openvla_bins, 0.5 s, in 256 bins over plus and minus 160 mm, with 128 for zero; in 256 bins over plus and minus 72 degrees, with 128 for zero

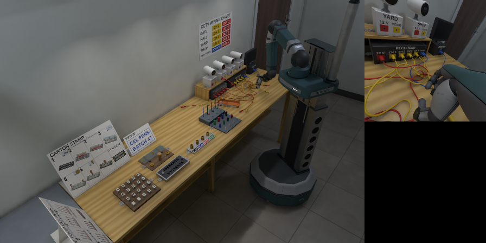R 643 -304 2333, -33 71 62, 18 -60 78, 15, tips 17 26 107, 17 68 108, 6 43 74. Base. Camera 1243, -6 -80 -59

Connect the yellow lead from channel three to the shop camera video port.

175 130 122 129 139 136 40 128 128 128 128 128 128 128 128 128 128 128 128
